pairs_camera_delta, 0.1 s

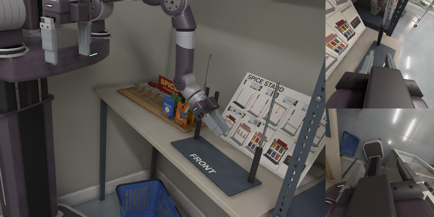R -220 -129 680, -9 91 41, -47 32 -82, 94. L 203 76 997, 56 78 -27, -66 23 -72, 36. Base. Camera 601, 10 -91 -41

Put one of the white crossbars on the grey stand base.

R: position x=+0 y=+0 z=+0 rotation rx=+0.0 ry=+0.0 rz=-0.1 | L: position x=-39 y=-23 z=+31 rotation rx=+1.1 ry=+0.6 rz=+2.8 | base forward=+0 left=+0 turn_left=+0.0
